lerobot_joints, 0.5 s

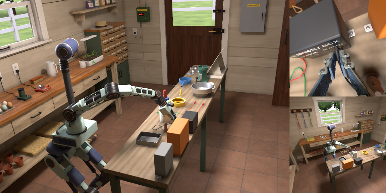R joints -3 58 49 76 105 -43 80, 691 354 64, 53 17 -83, -3 -98 -21, 13. Torso joints 227. Base. Camera 1196 -1373 1078, -37 84 -40, 92 37 -7
{"j1.pos": -3.5, "j2.pos": 57.7, "j3.pos": 49.1, "j4.pos": 75.7, "j5.pos": 105.3, "j6.pos": -43.3, "j7.pos": 80.2, "grip.pos": 9, "t1.pos": 227.4, "forward.pos": 0.0, "left.pos": 0.0, "turn_left.pos": 0.0}

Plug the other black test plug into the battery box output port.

{"j1.pos": -3.5, "j2.pos": 59.1, "j3.pos": 49.1, "j4.pos": 73.0, "j5.pos": 105.4, "j6.pos": -43.4, "j7.pos": 78.2, "grip.pos": 0, "t1.pos": 227.4, "forward.pos": 0.1, "left.pos": 0.0, "turn_left.pos": 0.0}
